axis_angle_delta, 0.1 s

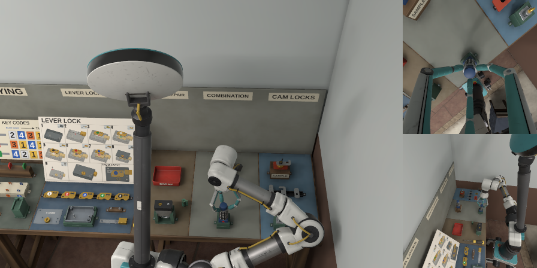R 444 -212 132, 0 0 -100, -89 -46 0, 36, tips 0 -25 200, 21 12 200, -21 12 200. Base. Camera -536 -409 1668, 64 18 -74, 23 -97 -3

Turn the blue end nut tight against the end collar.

position: 0.1 0.0 0.0; rotation: 0.00 0.00 1.00 22.7; gripper: 3.6; thumb: 0.0 0.0 0.0; index: 0.0 0.0 0.0; middle: 0.1 -0.1 0.0
base: 0.0 0.0 0.0
